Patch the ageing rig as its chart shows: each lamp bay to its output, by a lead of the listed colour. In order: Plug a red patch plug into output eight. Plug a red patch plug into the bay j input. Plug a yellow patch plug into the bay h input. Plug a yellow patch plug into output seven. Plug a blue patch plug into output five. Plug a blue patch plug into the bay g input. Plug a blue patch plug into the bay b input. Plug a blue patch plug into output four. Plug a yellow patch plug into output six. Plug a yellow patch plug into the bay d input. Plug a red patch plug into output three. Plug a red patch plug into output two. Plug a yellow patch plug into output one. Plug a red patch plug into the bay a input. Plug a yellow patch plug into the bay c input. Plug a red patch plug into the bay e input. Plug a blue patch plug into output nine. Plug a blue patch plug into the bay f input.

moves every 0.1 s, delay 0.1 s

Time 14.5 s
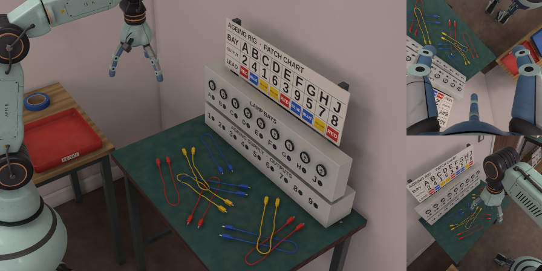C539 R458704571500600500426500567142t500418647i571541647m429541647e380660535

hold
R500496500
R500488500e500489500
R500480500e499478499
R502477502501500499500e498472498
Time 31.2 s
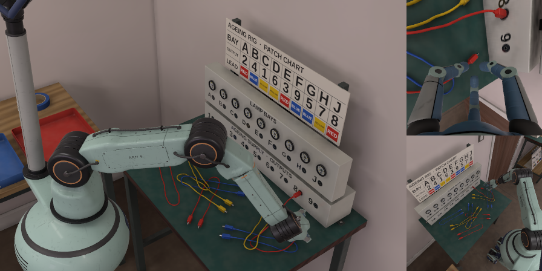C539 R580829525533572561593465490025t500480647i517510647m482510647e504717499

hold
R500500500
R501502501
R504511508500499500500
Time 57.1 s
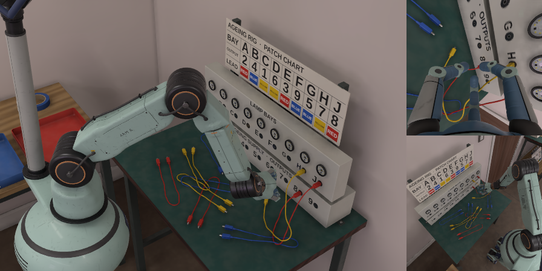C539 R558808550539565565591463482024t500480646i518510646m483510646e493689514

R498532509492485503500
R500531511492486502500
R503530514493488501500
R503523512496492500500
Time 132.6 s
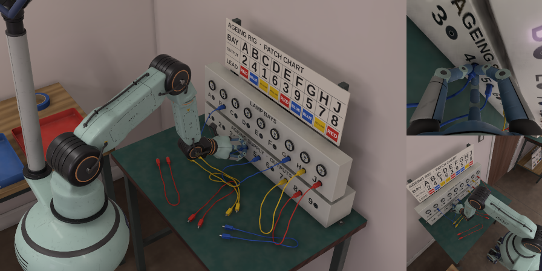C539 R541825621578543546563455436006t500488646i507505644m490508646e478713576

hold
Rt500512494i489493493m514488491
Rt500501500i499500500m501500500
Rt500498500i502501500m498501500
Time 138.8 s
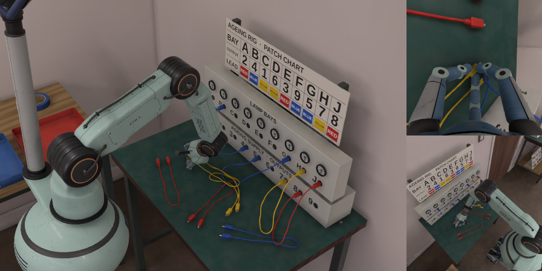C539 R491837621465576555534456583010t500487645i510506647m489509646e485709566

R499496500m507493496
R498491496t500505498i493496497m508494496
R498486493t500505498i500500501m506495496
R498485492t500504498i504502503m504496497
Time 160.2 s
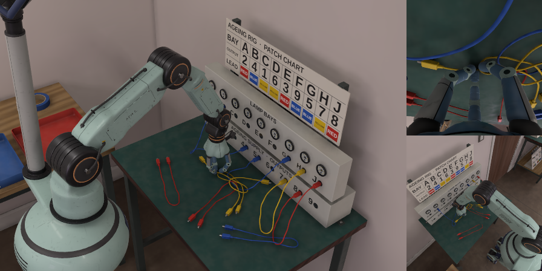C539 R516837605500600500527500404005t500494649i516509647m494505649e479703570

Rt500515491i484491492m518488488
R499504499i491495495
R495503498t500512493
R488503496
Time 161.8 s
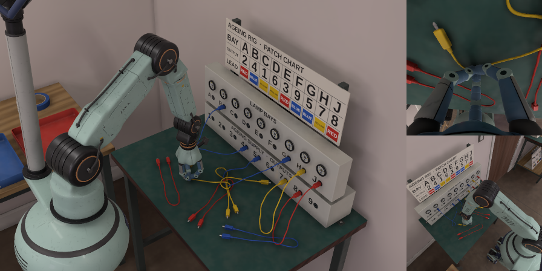C539 R490837596501600501527500404000t500497647i508504643m497507647e470693572

R499494499t500498498i499500502m500496497
R499488500t500487500i506504504m490502499
R500483500t500492500i503503503m493500499
R500480499t500488500i508506501m488504500
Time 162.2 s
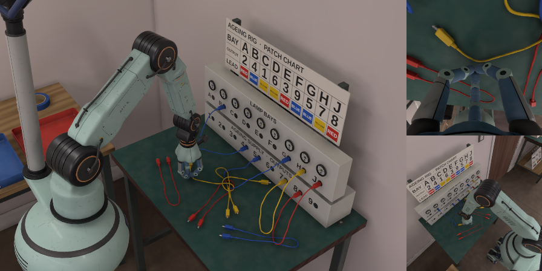C539 R490834596500600500528500404006t500489646i511506646m492507646e469691571

R500479499t500492500
R500486500i505503500
hold
hold
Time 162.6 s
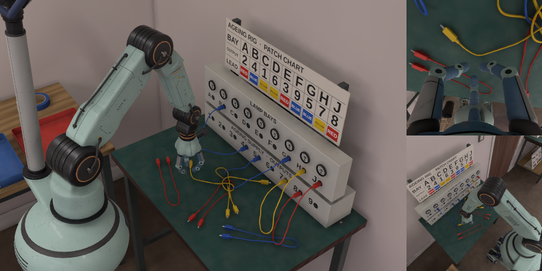C539 R490827596500600500527500404024t500480647i517510646m483510646e466685568

hold
R503486499504499498500
R507474498508498495500
R519474495511498492500
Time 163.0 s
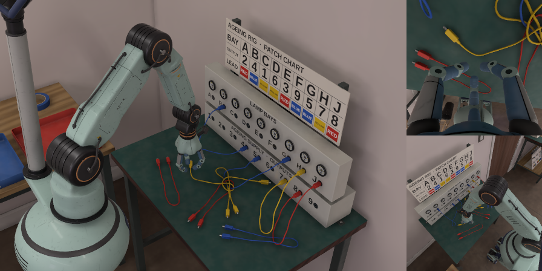C539 R491822596503600505529504404025t500480647i518510646m482510646e465682566

R530482494512498489500
R535490494509498487500
R533496494505499488500
R533499495504499488500
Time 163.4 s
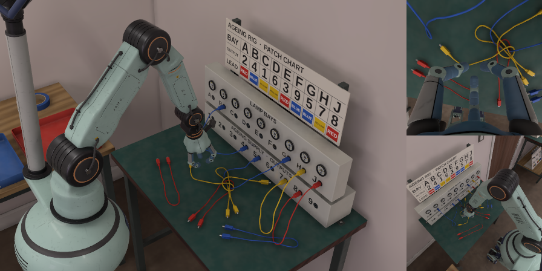C539 R504815594519596519533512406025t500480647i518510646m482510646e465675558

R539502493502498485500
R543505492499498483500
R544508492495498482500
R542509495494498482500
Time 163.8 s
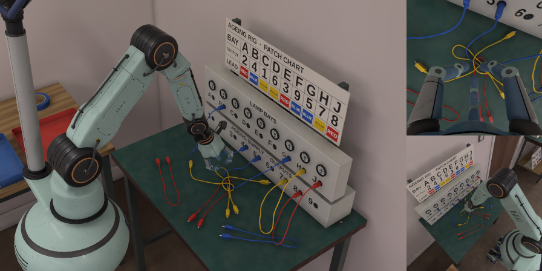C539 R522816591539590521538505407025t500480647i518510646m482510646e470679556

R539511496492498483500
R535513497491498484500
R532515498489499485500
R529516499489499487500
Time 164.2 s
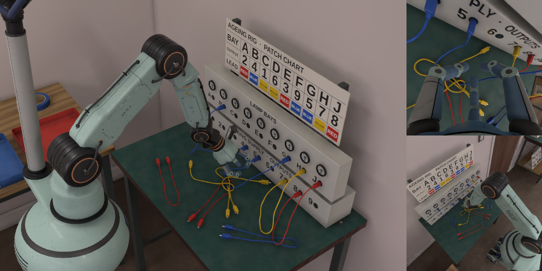C539 R539821589559580511539484410025t500480647i518510646m482510646e476688560

R526518500490499489500
R521519501491499492500
R511512501
R503504501499500498500
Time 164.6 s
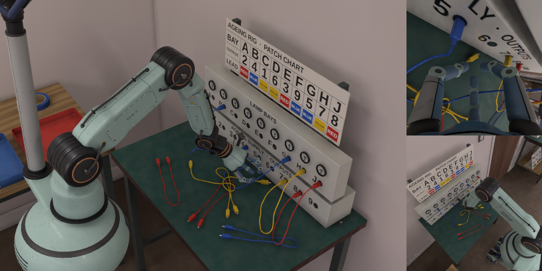C539 R550828588569573501537466414025t500480647i518510646m482510646e481701566

hold
hold
hold
R501502501
R508511503
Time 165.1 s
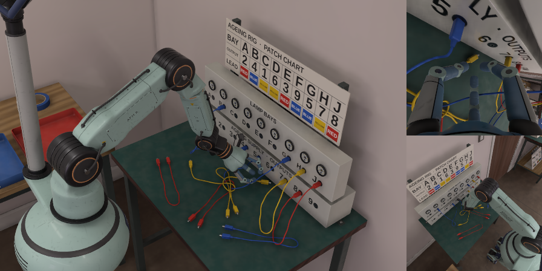C539 R550828588570572501537465414025t500480647i518510646m482510646e481702566

R516519504500501500500
R519519503
R518513501
R511509500
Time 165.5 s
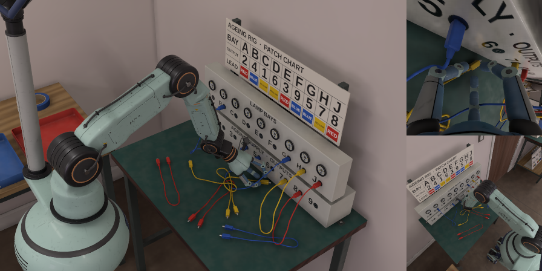C539 R556835589569572500536465413025t500480647i518510646m482510646e485710567

R505508500
R503508500
R503508499t500497502m499499501
Rt500496502
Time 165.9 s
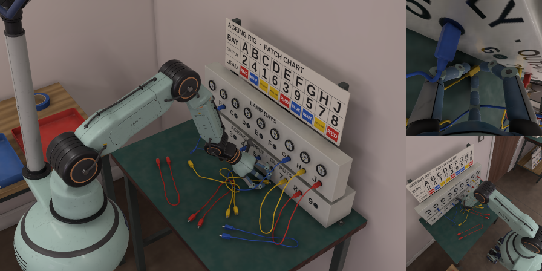C539 R559837590570572501536466413022t500483645i518510646m484511646e486713567

Rt500494503
Rm497498501
Rt500493503
Rt500492504m496498501
hold
R504508498t500498503i496498500m501496501
Rt500501502m502497501
Rt500502501i496498500m503497500
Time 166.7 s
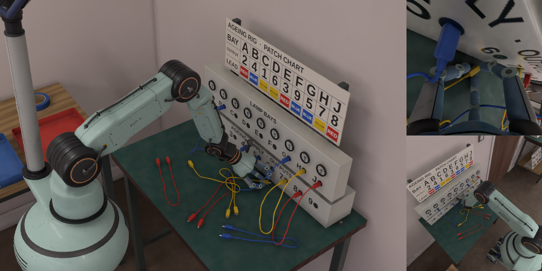C539 R559837590570572501536466413021t500483645i517510646m484511646e486713567

Rt500502501i496497500m503496500
R502507498t500496501i496497500m498499500
Ri496497500
Ri496498500
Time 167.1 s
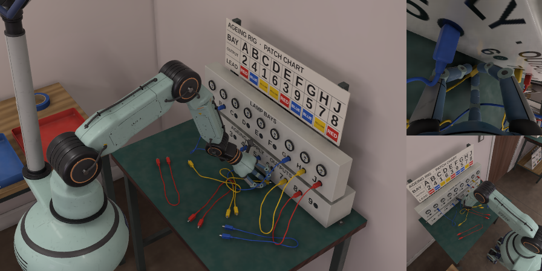C539 R559837590570572501536466413013t500486645i512507647m488510647e486713567

Ri496498500
Ri499499499m499499500
Rt500499501i494497497m503496499
Rt500501500i493496495m505495497
Ri493496496
hold
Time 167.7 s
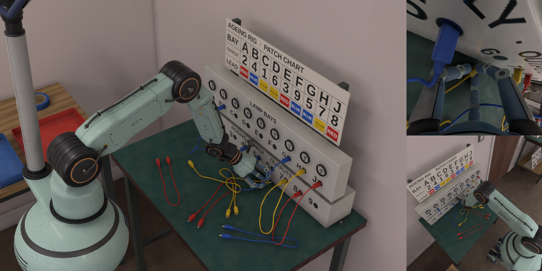C539 R560837590570571501536466413011t500486644i510505646m488509645e486713567

Rm504496498
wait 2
R501503498
R500500498
R498497495t500502500i492496496m506495497
R494494492t500504499i492496496m507495496
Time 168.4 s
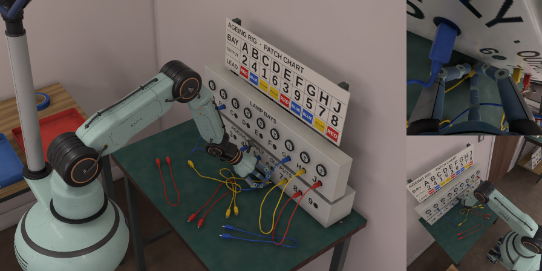C539 R560837589570572500536465413009t500484645i507503645m488508645e486713566

R492490491t500503499i495498498m505496498
R492488491
R495493493t500504499
Rm505496497
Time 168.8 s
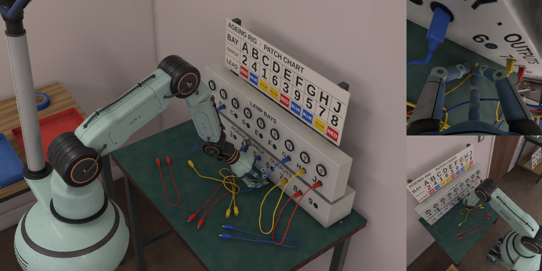C539 R556832585570572501536465413006t500484645i503501643m489507645e485707565

hold
R500500500
R499498499t500506498i496498498m507495497
R495492495499498499500t500510495i491495494m511492493
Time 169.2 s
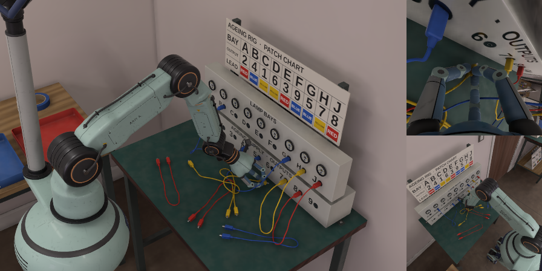C539 R556832585570572500536465413005t500484646i503502643m490508645e485707564

R492485490498495497500i490495494m512491492
R493482491497491495500t500510495i491495494m512491492
R496484494497487493500
R497486497497485493500
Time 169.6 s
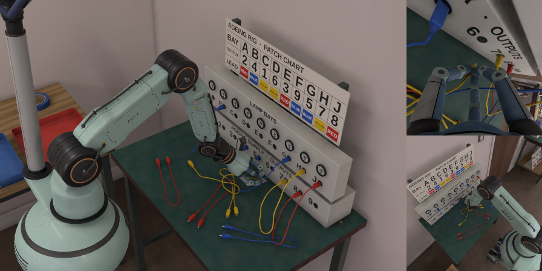C539 R554826582573568505543460419003t500486645i502501643m490508645e484701562

R498486498499484493500t500510495i491495494m513491492
R499489499501483493500t500510496
R500493500502484493500t500511495i490494493m514490491
R502500502504484494500t500513493i488493491m516489489
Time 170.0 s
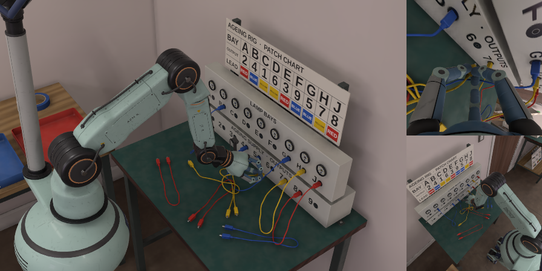C539 R553820582577560523557454431003t500486646i501501643m490508645e485698557

R503507503505483495500t500514493i486492490m518488488
R505512503506484496500
R506513503507485496500t500514493
R510508506506489497500
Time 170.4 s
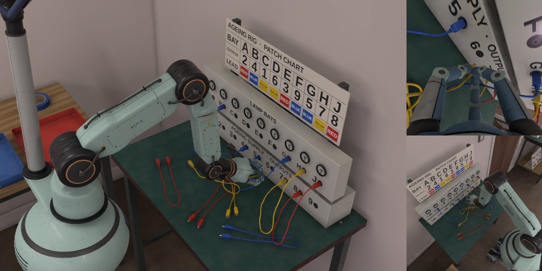C539 R554823584572552545568455443002t500486645i501500643m491508645e492703550

R513500508504494499500
R509498506502497500500t500510495i492496494m512491492
hold
R501500500
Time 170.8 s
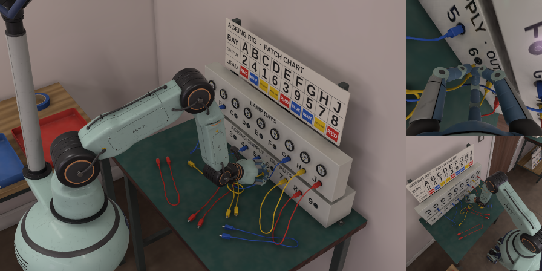C539 R558823587569548554572456446002t500486646i501500643m491508645e496708547

hold
R500500500500500499500
R500500501502501496500
R500500502504502494500
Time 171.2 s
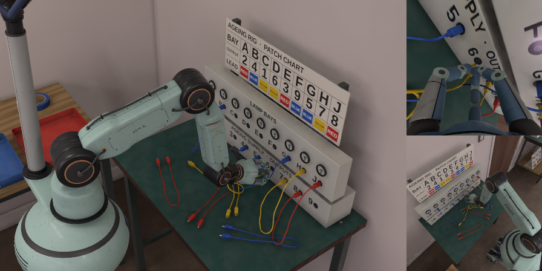C539 R558823587570547554572456446002t500486646i501500643m491508645e496708547

R502500502503501496500
R503500502502500498500
R503500502
R502500502
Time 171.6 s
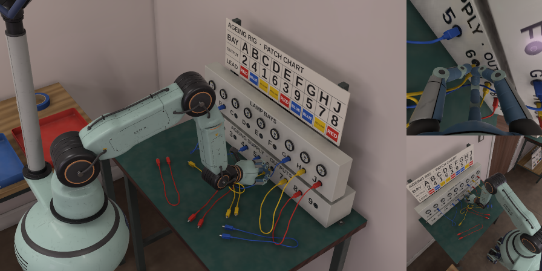C539 R559823588573541555568454443002t500486646i501500643m491508645e497711548

R503500502
R504500503
R504501503t500511495i491495494m513490492
R504501503t500512494i489494492m515489490
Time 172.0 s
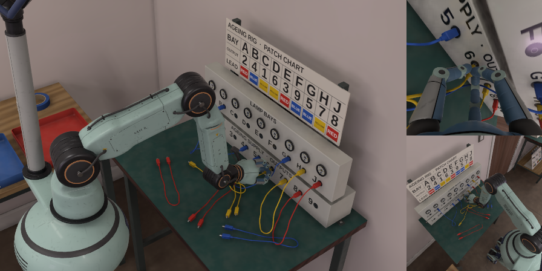C539 R560823588573541555568454443002t500486645i501500642m491508645e497712548

R504501503t500514493i487493491m517488488
R505501503t500515492i486493490m518487487
hold
hold
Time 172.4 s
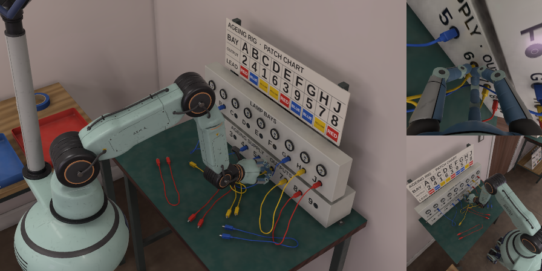C539 R561823589573541555568454443002t500486645i500499642m490508645e497712548

R502501502
hold
R501501501
hold
hold
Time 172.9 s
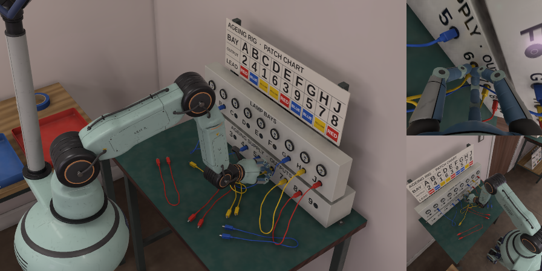C539 R561823589573541555568454443002t500486645i500500642m491508645e497712548

Rt500513493i490495492m515488489
Rt500504498i503502500m505493496
Rt500495501i515509505m494500501
Rt500493502i519512507m490502502
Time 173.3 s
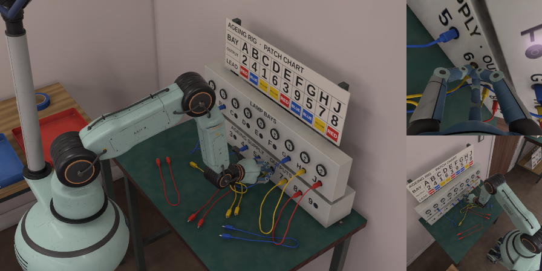C539 R561823589573541555568454443001t500488644i497498640m494509644e497712548

Rm490501502
Rm491501502
Rm494500501
R498500499m495499501
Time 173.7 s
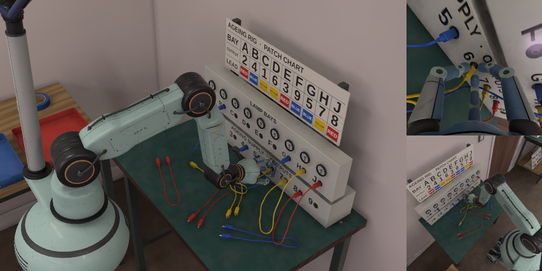C539 R561823589573541555568454443021t500482646i515509646m484510646e497712548

R497500498i501500500
Rm499499500
hold
Rm501500500
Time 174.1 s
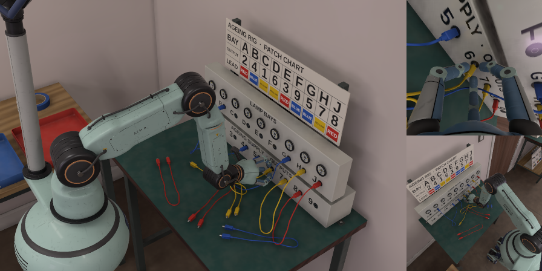C539 R560823588573541555568454443024t500481646i516509647m480510647e497712548

Rm502500500
R501503501499502501500
R502508501498505502500m502499500
R501509501499505502500t500504500i496498500m505497500
Rm505497500
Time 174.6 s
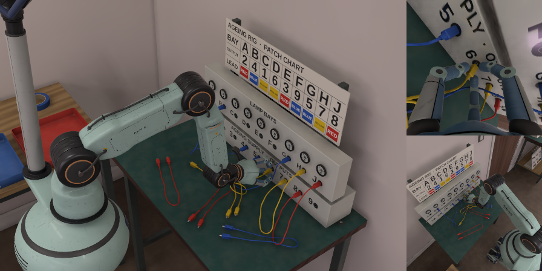C539 R561825589574543551567454441022t500481646i516509647m483510647e496712550

Rt500505500i496498500m505497500
Rt500505500i496497500m505497500
Rt500499500i496497500m500499499
Ri498499500
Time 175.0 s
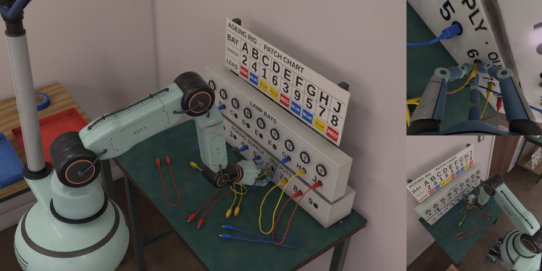C539 R560826589575543550566455440013t500486647i512507647m488508648e496713550

Rt500508497i492496496m510493495
Rt500515494i486492491m517489491
Rt500514494i486492491
Rt500514493i485491490m516489490
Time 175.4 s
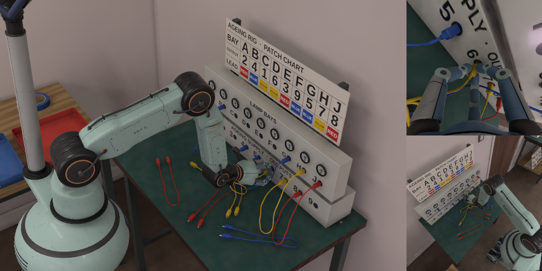C539 R561826589575543550566455440009t500487647i510506646m490508647e496713550

R501501500t500515492i484491489m518488488
Rt500516492i482490488m520487487
Rt500517491i481489487m520486486
Rm520486486
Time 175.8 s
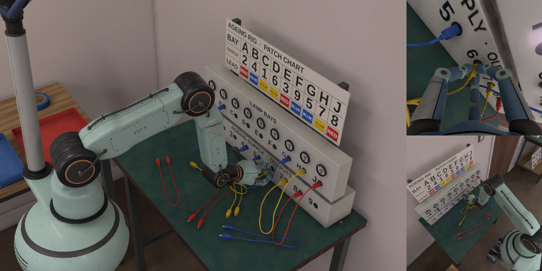C539 R561826589575543550566455440008t500487647i510506646m490508647e496713550

hold
R500501501499502501500t500522487i475486481m526482480
R500500501499504501500t500523486i474485479m527482478
R501500502500504500500
R502501502500502500500m528481477
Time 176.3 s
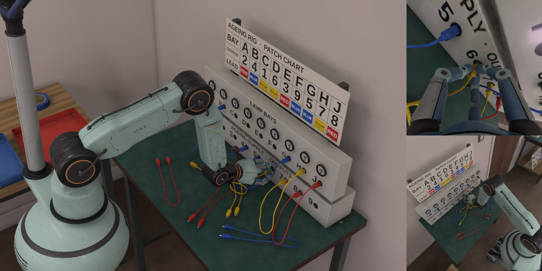C539 R561825589576544548565455439007t500488646i509506646m491508647e495713552

R504501502
R505501503
R506501504
R506501504
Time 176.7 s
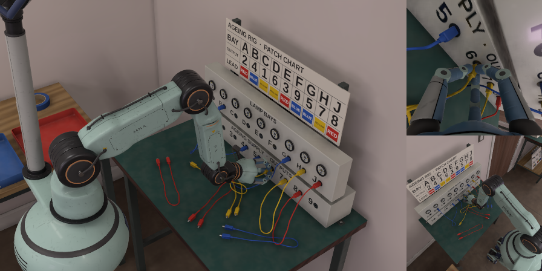C539 R561825589577543547564455438007t500488646i508505645m491508646e495713552

R507501504
R508502505
R508502505
hold
